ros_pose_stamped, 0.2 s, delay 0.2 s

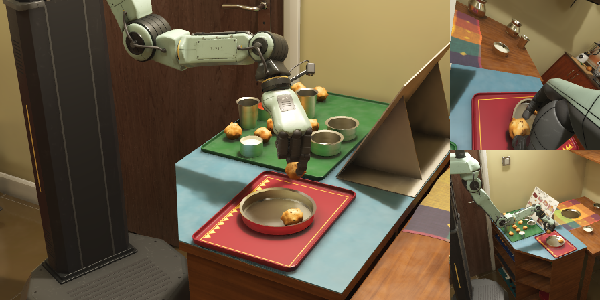R 694 156 93, -1 0 -100, 93 -37 -1, 20, tips 19 29 148, 20 84 149, 8 53 81, -13 50 72. Camera 1797 -844 861, -72 53 -44, 60 80 -3
pose: {position: {x: 0.6939, y: 0.1557, z: 0.0928}, orientation: {x: -0.827, y: -0.562, z: 0.003, w: 0.004}}
gripper: {position: 0.0204}
thumb: {thumb_x: 0.0194, thumb_y: 0.0289, thumb_z: 0.1485}
index: {index_x: 0.0198, index_y: 0.0840, index_z: 0.1494}
middle: {middle_x: 0.0085, middle_y: 0.0529, middle_z: 0.0810}
ring: {ring_x: -0.0133, ring_y: 0.0497, ring_z: 0.0720}

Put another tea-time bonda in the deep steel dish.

pose: {position: {x: 0.7578, y: 0.1146, z: 0.0752}, orientation: {x: -0.866, y: -0.500, z: -0.001, w: 0.002}}
gripper: {position: 0.0051}
thumb: {thumb_x: 0.0194, thumb_y: 0.0329, thumb_z: 0.1485}
index: {index_x: 0.0197, index_y: 0.0799, index_z: 0.1488}
middle: {middle_x: 0.0085, middle_y: 0.0522, middle_z: 0.0816}
ring: {ring_x: -0.0133, ring_y: 0.0497, ring_z: 0.0719}
